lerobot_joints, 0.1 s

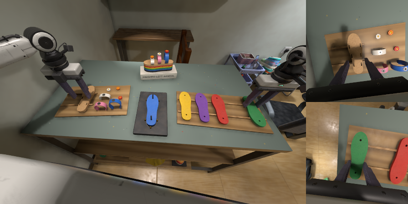R joints 80 48 -82 62 -97 88 9, 564 -415 28, -1 -2 -100, -6 100 -2, 46. L joints 79 72 -79 97 86 -92 37, 443 424 64, -1 1 -100, 21 -98 -2, 60. Torso joints 311. Base. Head 10 52. Camera 144 13 474, 61 11 -78, 17 -98 0
{"right_j1.pos": 80.2, "right_j2.pos": 48.2, "right_j3.pos": -81.8, "right_j4.pos": 61.6, "right_j5.pos": -97.0, "right_j6.pos": 88.2, "right_j7.pos": 9.4, "right_grip.pos": 36, "left_j1.pos": 79.1, "left_j2.pos": 71.7, "left_j3.pos": -78.9, "left_j4.pos": 97.1, "left_j5.pos": 86.1, "left_j6.pos": -91.8, "left_j7.pos": 37.1, "left_grip.pos": 47, "t1.pos": 311.1, "forward.pos": 0.0, "left.pos": 0.0, "turn_left.pos": 0.0, "pan.pos": 10.0, "tilt.pos": 51.5}

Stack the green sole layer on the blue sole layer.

{"right_j1.pos": 81.5, "right_j2.pos": 48.9, "right_j3.pos": -81.6, "right_j4.pos": 64.7, "right_j5.pos": -96.8, "right_j6.pos": 89.9, "right_j7.pos": 8.0, "right_grip.pos": 28, "left_j1.pos": 79.1, "left_j2.pos": 71.8, "left_j3.pos": -78.9, "left_j4.pos": 97.1, "left_j5.pos": 86.1, "left_j6.pos": -91.8, "left_j7.pos": 37.1, "left_grip.pos": 47, "t1.pos": 311.2, "forward.pos": -0.1, "left.pos": 0.0, "turn_left.pos": 0.0, "pan.pos": 10.0, "tilt.pos": 51.5}
